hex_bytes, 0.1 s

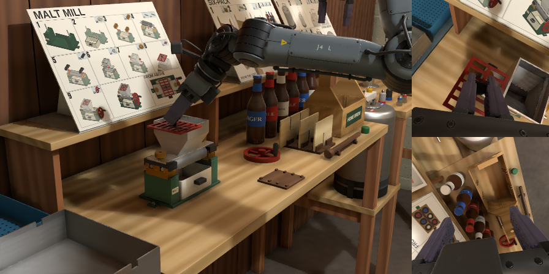R 450 159 1845, -3 100 0, 65 2 -76, 94. L -73 305 1114, -60 78 16, 27 1 96, 18. Base. Camera 1332, 0 30 95, 100 0 0

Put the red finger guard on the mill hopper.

8008008008008008000008479198007EF804805FF7800800800
